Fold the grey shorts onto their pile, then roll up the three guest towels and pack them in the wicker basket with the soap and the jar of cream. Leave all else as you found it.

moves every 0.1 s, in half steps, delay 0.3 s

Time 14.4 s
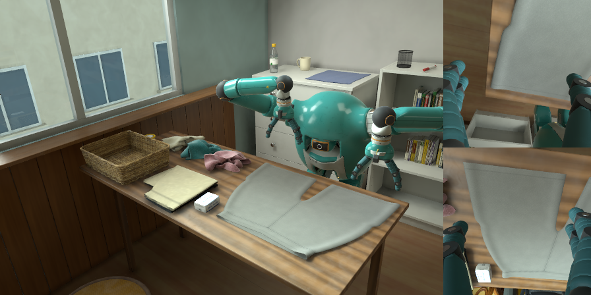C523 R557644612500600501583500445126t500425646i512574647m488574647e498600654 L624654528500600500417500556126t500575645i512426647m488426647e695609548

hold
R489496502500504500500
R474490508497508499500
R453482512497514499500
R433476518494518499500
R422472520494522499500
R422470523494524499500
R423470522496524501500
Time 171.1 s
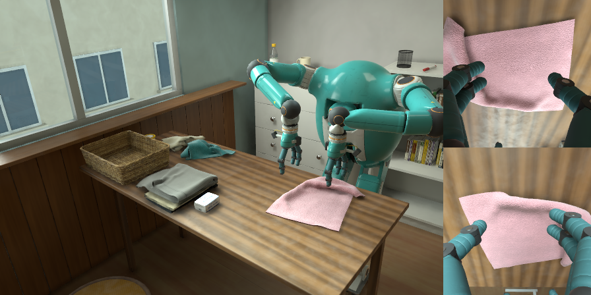C523 R556658571499600500565500576081t500451646i512549647m488548647e533575637 L593658544500600500435500424082t500550645i512451646m488451647e666603525

R467540443500490500500i500499500m500499500e524542460 L482540440500490500500t500498500m500502500
R467548445500490500500t500505500i500495500m500496500e526550459 L483548442500490500500t500494500i500505500m500505500
R471552452500490500500t500498500i500500499m500499500 L485550448498490501500t500501500i500502500m500502500
R478556462498488501500t500503500i500496500m500496500 L488554460498488501500t500496500i500505500m500505500
R484556472498488501500t500498500i500499500m500501500 L492556469498488501500t500503500i500499500m500498500
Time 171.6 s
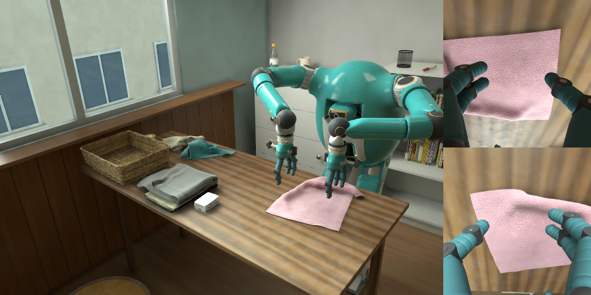C523 R549667559500600501560499580074t500455646i512547647m488546647e538585628 L589666531500600500441500420072t500544645i512455646m488455647e664607526

R491560482497492499500i500499500m500501500 L496560483498492501500i500498500m500498500
R496562491497494499500 L497560492498494501500
R498554497 L498550497t500502500
R500540500 L497538499
R500522500 L500522500
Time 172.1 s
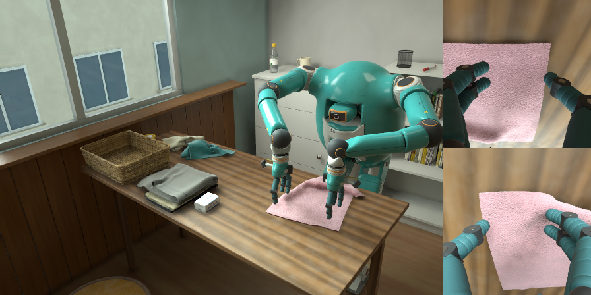C523 R545683552501600500552500585073t500454646i512545647m488545647e543599622 L587682524499600500448499415072t500545646i512456646m488456647e662614528

Re507498496
hold
hold
L501502502
hold
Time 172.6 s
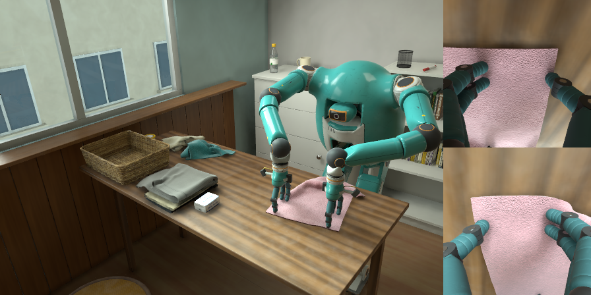C523 R545688552500600499552500585073t500454646i512545647m488545647e544602622 L586687524499600499448499414073t500546646i512455646m488455647e661617528

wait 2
L500500500
R500504500 L500504500
R500506500 L500506500
R500508500 L500508500
R500508500 L500506500
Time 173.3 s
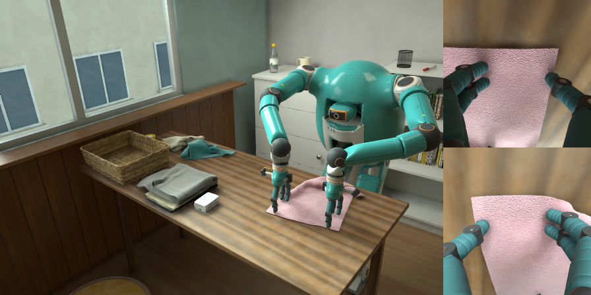C523 R545688552500600499552500585073t500454646i512545647m488545647e544602622 L587687524499600499448499414073t500546646i512455646m488455647e661617528

R500508500 L500506500
R500508500 L500508500
Rt500500499
hold
Li500500501
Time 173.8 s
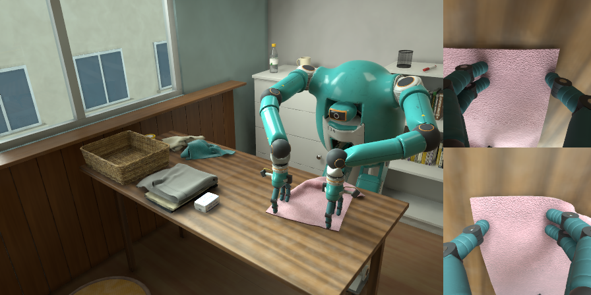C523 R545689552500600500552500585074t500454646i512545646m488545647e545603621 L587688524499600500448499414074t500546646i512455646m488455646e661617529

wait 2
Rt500506500i500495500m500495500 Lt500495500i500505500m500505500
L500506500
Ri500495500 Lt500495500m500505500
Rt500505500i500495500m500495500 Lt500495500i500505500m500505500
Rt500505500i500495500m500495500 Lt500495500i500505500m500505500
Ri500495500m500495500 Lt500495500i500505500m500505500
Rt500505500i500495500m500495500 Lt500495500i500505500m500505500
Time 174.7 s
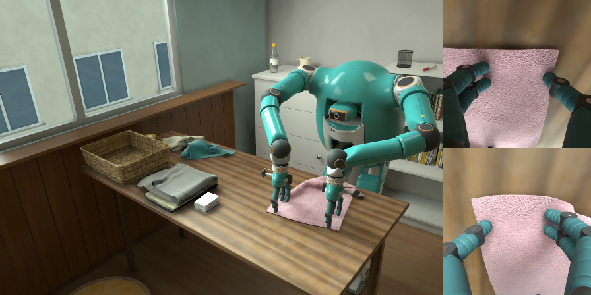C523 R545689552501600500552500585066t500459645i512542646m488543646e545604621 L587688524499600500448500414067t500542646i512458646m488458646e661617529

Rt500505500i500495500m500495500 Lt500495500i500505501m500505501
Rm500495500 Lt500495500i500505501
Rt500504500i500495500m500495500 Lt500495500i500505500m500505500
R497508499t500504500m500495500 Lt500495500i500505500m500505500
Rt500504500i500495500 Lt500495500i500505500m500505500
